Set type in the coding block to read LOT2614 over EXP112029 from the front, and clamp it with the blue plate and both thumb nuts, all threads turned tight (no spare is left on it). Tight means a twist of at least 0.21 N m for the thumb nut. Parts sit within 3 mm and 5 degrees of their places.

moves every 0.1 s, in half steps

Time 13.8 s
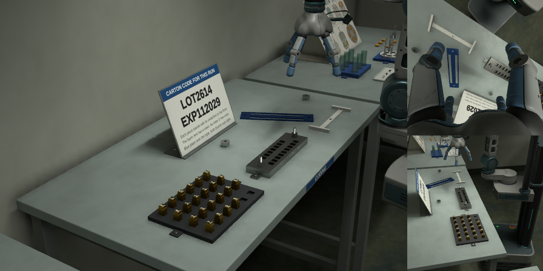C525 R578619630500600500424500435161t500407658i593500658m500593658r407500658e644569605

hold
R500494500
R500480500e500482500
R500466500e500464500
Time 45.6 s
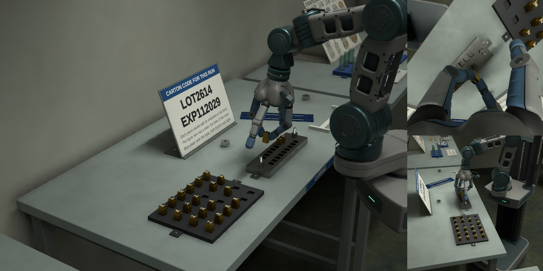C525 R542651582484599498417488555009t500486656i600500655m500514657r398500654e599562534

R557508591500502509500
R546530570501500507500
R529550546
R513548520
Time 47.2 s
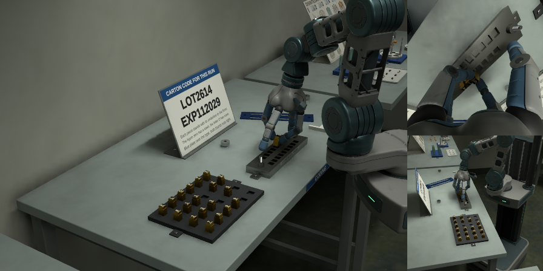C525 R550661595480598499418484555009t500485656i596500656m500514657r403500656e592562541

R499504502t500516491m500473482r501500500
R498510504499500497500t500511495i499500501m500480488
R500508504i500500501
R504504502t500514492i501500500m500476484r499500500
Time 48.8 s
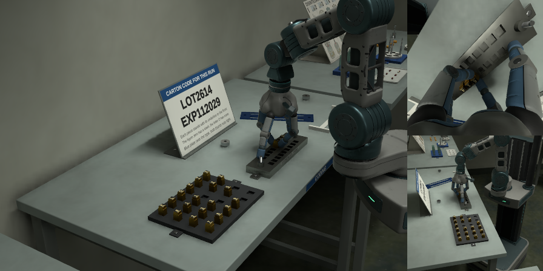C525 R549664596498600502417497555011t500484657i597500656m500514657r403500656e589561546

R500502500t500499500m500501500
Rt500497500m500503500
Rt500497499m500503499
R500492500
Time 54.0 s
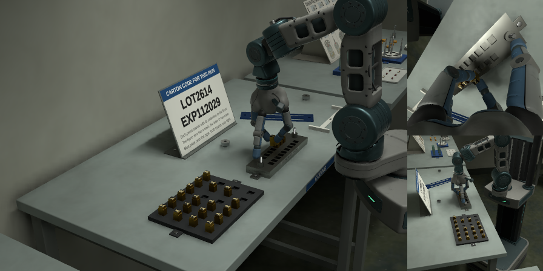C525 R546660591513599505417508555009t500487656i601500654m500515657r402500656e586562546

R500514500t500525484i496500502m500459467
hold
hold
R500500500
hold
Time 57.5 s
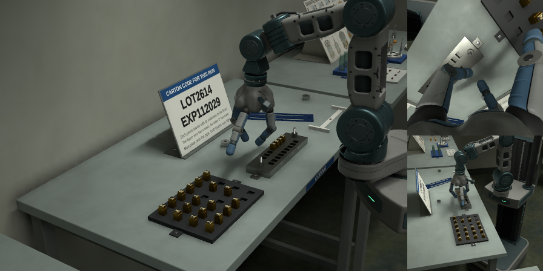C525 R528653576497600502416497555021t500480657i621500641m500520657r379500640e589561542

R417502430498500499500i504500497r497500497
R417502430498500499500
R416500431498500499500
R416500431
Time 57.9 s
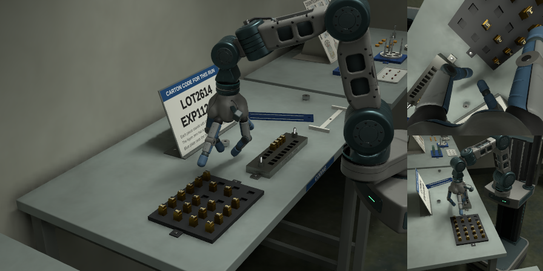C525 R510653561499600502417499555021t500480657i624500638m500520657r377500639e578564542

R417502434497500501500
R420510436497500501500
R427524444497500501500
R452544463497500501500
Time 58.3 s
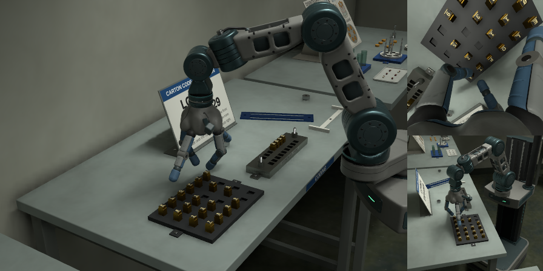C525 R494657548500600501417500555021t500480657i624500638m500520657r376500639e564569541

R478558482
R495550497
R500534500
R499516502
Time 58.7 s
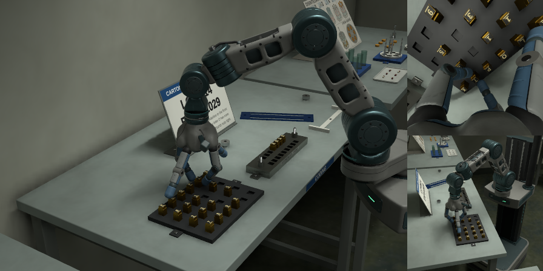C525 R493666546500600500417500555022t500480657i624500638m500520657r376500639e559572541

hold
hold
R502500501
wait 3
R500502500t500504500m500495500
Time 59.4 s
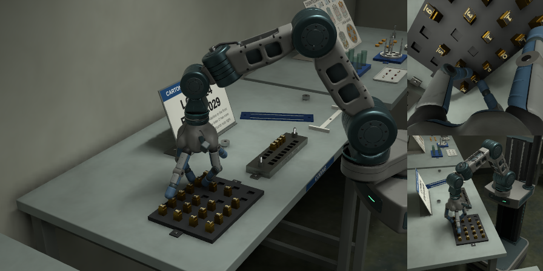C525 R493666546500600500417500555022t500480657i624500638m500520657r376500639e559572541

hold
R500502500t500504500m500495500
Rt500504500m500495500
Rt500504498m500492496
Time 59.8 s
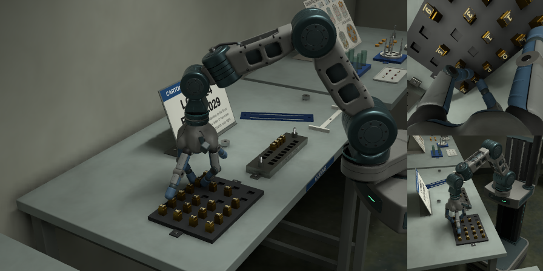C525 R493666546500600500417500555014t500483657i624500638m500516658r376500639e559572541

R500496500t500515491i497500502m500476485r502500502
R500484500t500524483i494500505m500463471r506500505
R502468501t500527481i493500506m500460467r507500506
R504448502i493500505r507500506e516494495
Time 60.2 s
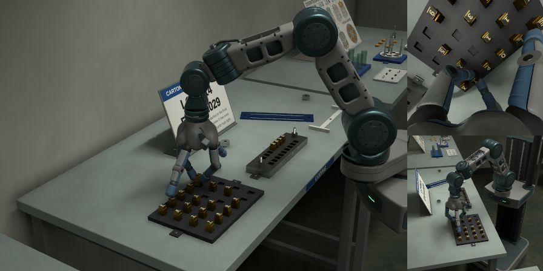C525 R493663546499600500417500555009t500486655i619500642m500514657r381500642e560571541

R508434506t500525483i493500505r507500505
R534440526504500500500i493500505r507500505
R564458552508500502500i493500505r507500505
R584478564510500503500i493500505r507500505
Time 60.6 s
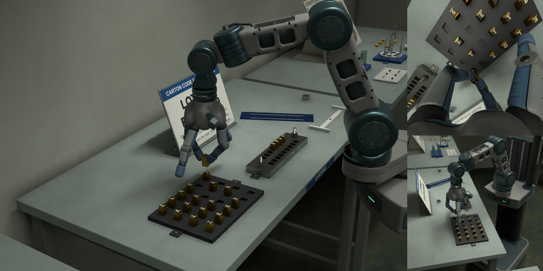C525 R500652552498600502417497555009t500486655i611500648m500514657r389500648e570567540

R591492568510500503500i493500504r507500505
R592500570511500501500i493500504r505500503
R591502572511500501500i492500504r501500501
R594502571511500501500i492500504r498500499
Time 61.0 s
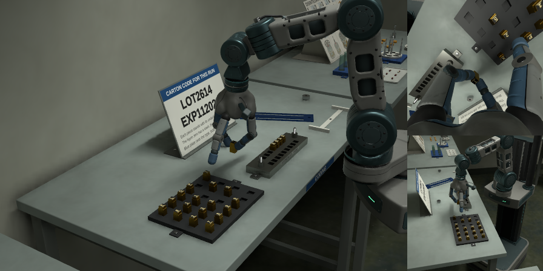C525 R519651567496599509417492555009t500486655i603500653m500514657r395500653e586562539

R594502571512500504500r500500499
R591502572512500504500t500525484r498500499
R589506569511500501500
R570528553509500500500m500460467r503500501
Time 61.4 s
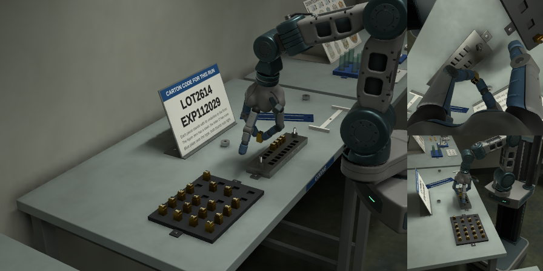C525 R538651582493598516417485554009t500486655i598500656m500514657r392500651e599562535

R546550534r501500500
R521550517
R506536505r504500502
R502518501r506500503e487496500
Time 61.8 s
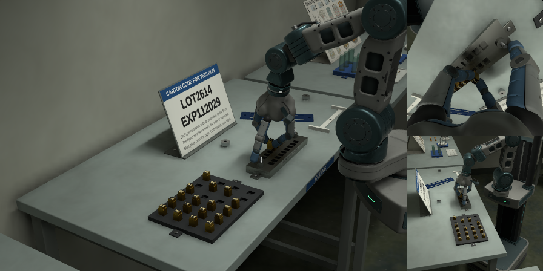C525 R544660586493598518417484553009t500486656i598500656m500514657r394500652e598562536

hold
Rr505500502
hold
hold
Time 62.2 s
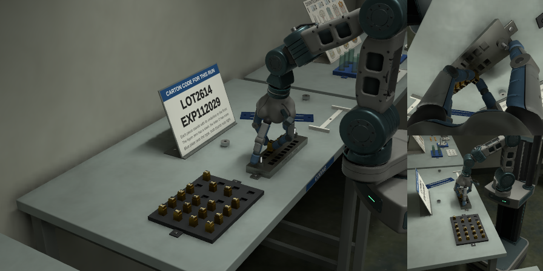C525 R544661586493598518417484553009t500486656i598500656m500514657r401500655e597561535

hold
hold
R499504502502500501500
R499510502
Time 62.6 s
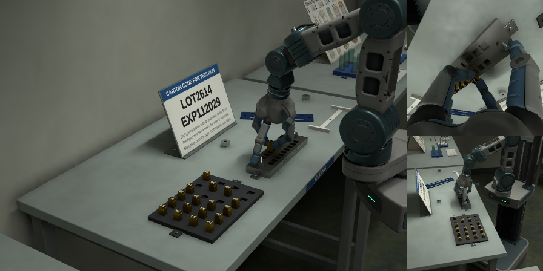C525 R544662586493598519417483553009t500486656i598500656m500514657r402500655e597561535

R499508497
R500504496
hold
R502500496496500500500
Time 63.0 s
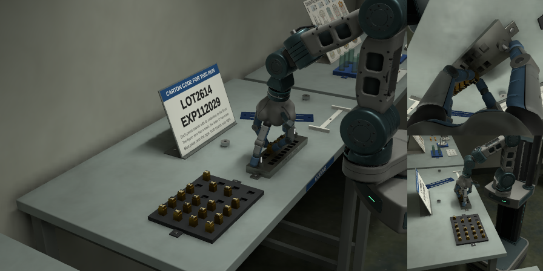C525 R544663586493598519417483553009t500486655i598500656m500514657r402500655e597561535

R500502500487498498500
R499504506481498497500
R500508509478500496500
R499510511480500495500
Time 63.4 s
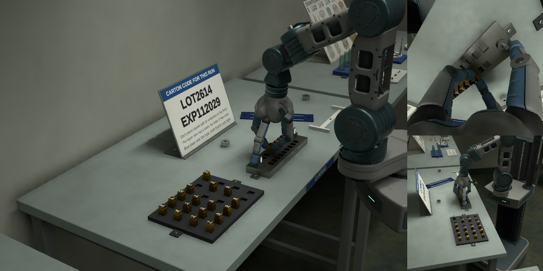C525 R544664587495600506417492555009t500486656i598500656m500514657r402500655e593561540

R499506506488500496500
hold
Rm500460466r501500501
hold
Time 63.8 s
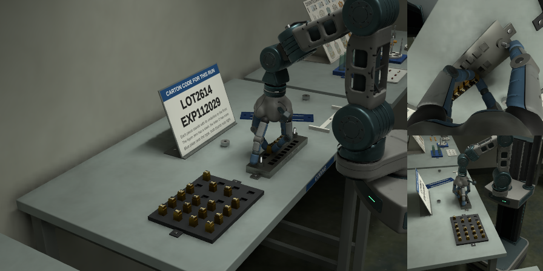C525 R544664587496600503416495555009t500486656i598500656m500514657r402500656e591561543

Rt500519489m500468476
R500502500t500507497m500488494r500500499
Rt500499500m500501500r500500499
R500502500t500497500m500503500
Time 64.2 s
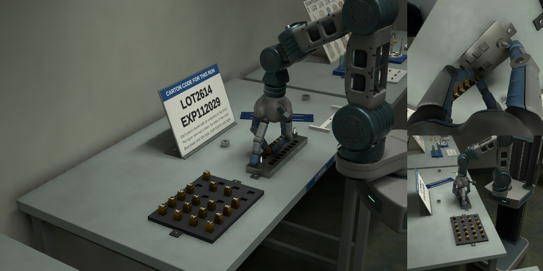C525 R544665587496600503416495555013t500484656i598500656m500516658r402500655e590561543

hold
R500492500m500501499
R498478499
R494456495t500501500i505500498m500502500r495500498
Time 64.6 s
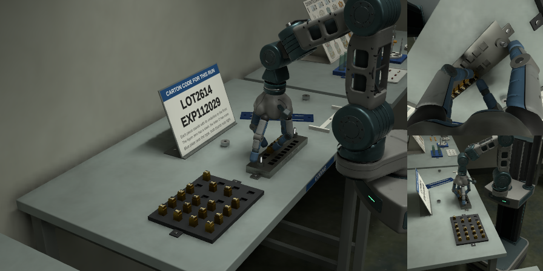C525 R543661587496600503416495555016t500482656i598500656m500517657r402500655e591561542

R485442486498500499500t500499501i514500492m500503501r486500493
R460454464t500498501i515500491r480500488
R435478441i517500489r482500489
R422494428498500499500t500498501i513500491r488500491
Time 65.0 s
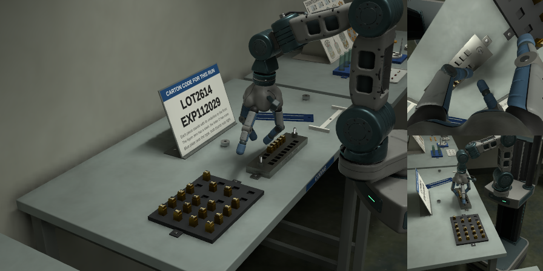C525 R534653578497600502416496555020t500481657i614500646m500519658r383500644e593561540

R418498426498500499500i510500492m500501500r491500493
R418500426498500499500i507500494e454508497
R418500426498500499500
R419500424r498500498
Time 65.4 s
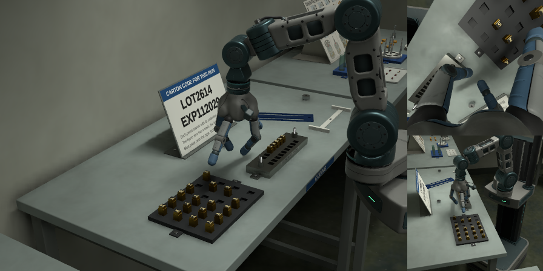C525 R517653562498600502417498555022t500480658i623500639m500520658r377500639e583563540

R420500427
R418502426497500501500i501500499
R418502426498500499500
R418500428
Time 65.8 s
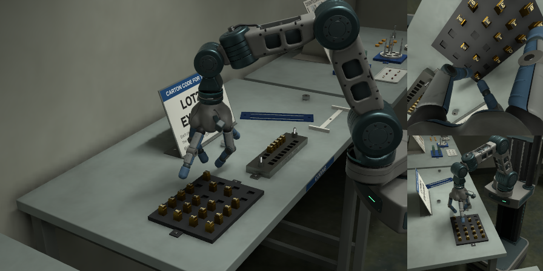C525 R499653546500600501417499555022t500480658i624500638m500520658r376500638e570567538

R419502429497500501500
R423510430497500501500
R430522438
R453544459
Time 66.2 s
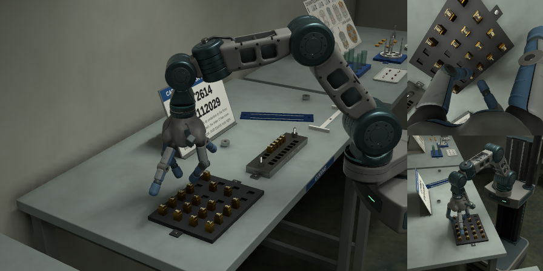C525 R484657532500600501417500555022t500480658i624500638m500520658r376500638e556575535

R478558480
R493550496
R497534501
R499516502
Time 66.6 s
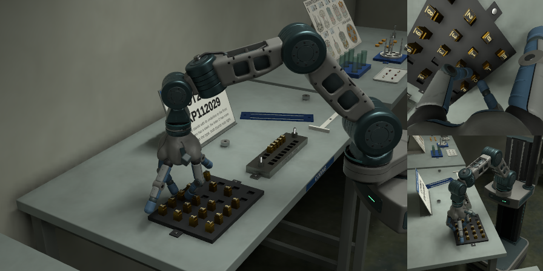C525 R483666530500600500417500555022t500480658i624500638m500520658r376500638e552579534

hold
hold
R502500501
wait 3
R499502502t500505500m500495500
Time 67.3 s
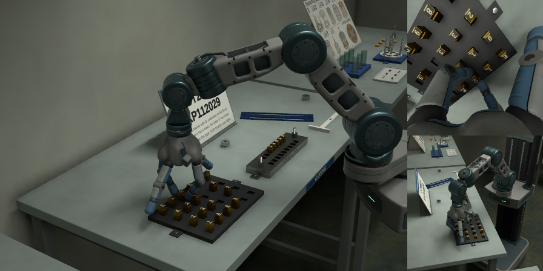C525 R483666531499600500417499555022t500480658i624500638m500520658r376500638e552578534

hold
R499502502t500505500m500495500
Rt500506500m500495500
R500500500t500506497i499500501m500491496
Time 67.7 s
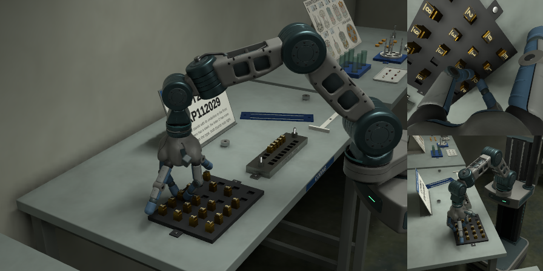C525 R483666531499600500417499555013t500485659i624500638m500516658r376500638e551579534

R500496500t500516490i495500505m500475484r503500503
R500486500t500525481i493500506m500461469r506500505
R500472500t500527480m500459466r507500506
R500454500t500527481i493500505r507500506
